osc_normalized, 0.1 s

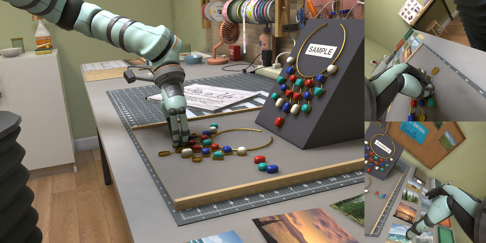R 464 56 325, 0 0 -100, 100 0 0, 81, tips 13 -10 103, 18 89 104, 3 90 105. L 386 302 26, 0 0 -100, -41 91 0, 9, tips 12 -30 105, 18 -51 106, 3 -52 106. Camera 485 -395 286, -11 95 -30, 99 10 -7

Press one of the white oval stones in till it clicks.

[0.000, 0.000, 0.000, 0.000, 0.000, 0.000, -1.00, 0.000, 0.000, 0.000, 0.000, 0.000, 0.000, 0.000, 0.000, 0.000, 0.000, 0.001, 0.005, 0.000, 0.000, 0.000, 1.00, 0.000, 0.000, 0.000, 0.000, 0.000, 0.000, 0.000, 0.000, 0.000]
